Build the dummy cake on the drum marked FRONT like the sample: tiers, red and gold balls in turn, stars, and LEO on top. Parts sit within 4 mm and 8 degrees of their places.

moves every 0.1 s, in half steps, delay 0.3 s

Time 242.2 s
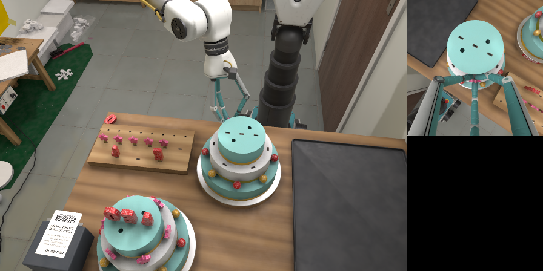C553 R510666389515593468402519509014t500485699i510505698m488506698e434581470

R500496506
R500494506
R502494506
R502492506
R502488506
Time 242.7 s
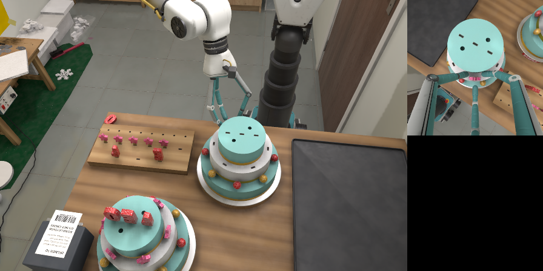C553 R509666390515593467402519509037t500475699i522513700m479513700e433581472

R500480508
R496468514
R488458520502502500500
R456466516508510500500e488498542
R420488509516520500500e486502546
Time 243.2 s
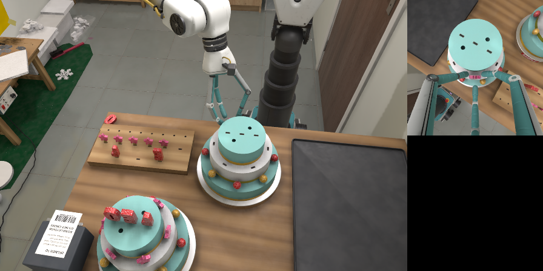C553 R509665391515593467402519509037t500475699i522512700m479513700e433581473

R384518497526532500500e488510536
R362542489534542502500
R352560483536548504500
R352572479536550506500
R360578479534548510500
